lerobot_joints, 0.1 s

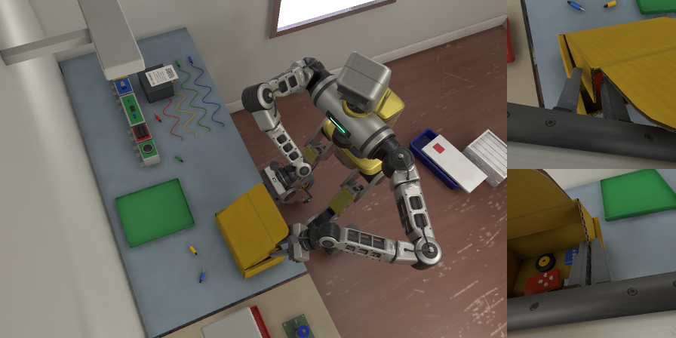R joints 114 -6 -128 116 -135 95 143, 463 -12 123, 92 -17 -35, -18 -98 -1, 3. L joints 79 65 -79 116 -107 48 18, 511 185 136, 58 -43 -69, -60 -80 0, 25. Torso joints 335. Base. Camera 921 477 1575, -33 -35 -88, -80 60 6
{"right_j1.pos": 114.3, "right_j2.pos": -5.7, "right_j3.pos": -127.6, "right_j4.pos": 116.4, "right_j5.pos": -135.4, "right_j6.pos": 94.9, "right_j7.pos": 143.0, "right_grip.pos": 2, "left_j1.pos": 78.8, "left_j2.pos": 65.1, "left_j3.pos": -78.6, "left_j4.pos": 116.0, "left_j5.pos": -106.8, "left_j6.pos": 48.3, "left_j7.pos": 18.2, "left_grip.pos": 23, "t1.pos": 335.2, "forward.pos": 0.0, "left.pos": 0.0, "turn_left.pos": 0.0}

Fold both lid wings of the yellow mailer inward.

{"right_j1.pos": 112.7, "right_j2.pos": -9.5, "right_j3.pos": -131.6, "right_j4.pos": 116.2, "right_j5.pos": -138.9, "right_j6.pos": 97.9, "right_j7.pos": 146.5, "right_grip.pos": 4, "left_j1.pos": 77.3, "left_j2.pos": 67.6, "left_j3.pos": -78.9, "left_j4.pos": 119.2, "left_j5.pos": -109.0, "left_j6.pos": 46.0, "left_j7.pos": 19.8, "left_grip.pos": 23, "t1.pos": 336.7, "forward.pos": 0.1, "left.pos": 0.1, "turn_left.pos": 0.0}
